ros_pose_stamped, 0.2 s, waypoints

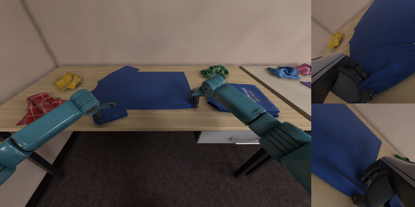R 741 -223 795, 3 0 -100, 100 0 3, 33, tips 16 26 123, 21 72 125, 4 75 124. L 619 281 795, 1 1 -100, -84 -54 -2, 30, tips 16 -28 123, 21 -71 124, 4 -74 124. Base. Head 0 40. Camera 211 0 1241, 77 0 -64, 0 -100 0
right_pose: {position: {x: 0.7412, y: -0.2232, z: 0.7946}, orientation: {x: 0.707, y: 0.707, z: 0.008, w: 0.009}}
right_gripper: {position: 0.0329}
right_thumb: {thumb_x: 0.0158, thumb_y: 0.0258, thumb_z: 0.1230}
right_index: {index_x: 0.0208, index_y: 0.0724, index_z: 0.1247}
right_middle: {middle_x: 0.0041, middle_y: 0.0749, middle_z: 0.1244}
left_pose: {position: {x: 0.6187, y: 0.2813, z: 0.7950}, orientation: {x: -0.878, y: 0.479, z: -0.005, w: 0.006}}
left_gripper: {position: 0.0300}
left_thumb: {thumb_x: 0.0159, thumb_y: -0.0277, thumb_z: 0.1225}
left_index: {index_x: 0.0211, index_y: -0.0712, index_z: 0.1245}
left_middle: {middle_x: 0.0045, middle_y: -0.0742, middle_z: 0.1242}
base: {forward: 0.0000, left: 0.0000, turn_left: 0.000}
head: {pan: -0.001, tilt: 0.698}

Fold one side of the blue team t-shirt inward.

right_pose: {position: {x: 0.7405, y: -0.2237, z: 0.7924}, orientation: {x: 0.707, y: 0.707, z: 0.006, w: 0.007}}
right_gripper: {position: 0.0424}
right_thumb: {thumb_x: 0.0155, thumb_y: 0.0177, thumb_z: 0.1248}
right_index: {index_x: 0.0208, index_y: 0.0753, index_z: 0.1259}
right_middle: {middle_x: 0.0041, middle_y: 0.0747, middle_z: 0.1257}
left_pose: {position: {x: 0.6184, y: 0.2808, z: 0.7948}, orientation: {x: -0.878, y: 0.479, z: -0.002, w: -0.001}}
left_gripper: {position: 0.0432}
left_thumb: {thumb_x: 0.0151, thumb_y: -0.0169, thumb_z: 0.1239}
left_index: {index_x: 0.0211, index_y: -0.0758, index_z: 0.1253}
left_middle: {middle_x: 0.0043, middle_y: -0.0749, middle_z: 0.1251}
base: {forward: 0.0001, left: 0.0001, turn_left: -0.001}
